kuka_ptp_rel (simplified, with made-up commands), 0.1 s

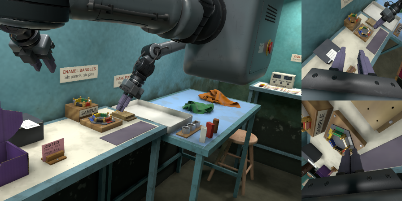R joints 77 43 -101 112 -43 -14 5, 453 -60 77, 20 48 -86, -54 -68 -50, 7. L joints 116 90 -112 122 -49 22 -109, 450 304 288, 37 -63 -68, -86 -50 0, 34. Torso joints 554. Base. Camera -237 770 436, 52 -81 -28, -82 -56 9

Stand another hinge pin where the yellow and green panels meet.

R: PTP_REL {A1 1.71, A2 -3.68, A3 -0.99, A4 -1.10, A5 -2.88, A6 -4.04, A7 -1.66}
R: GRIP(0.0)
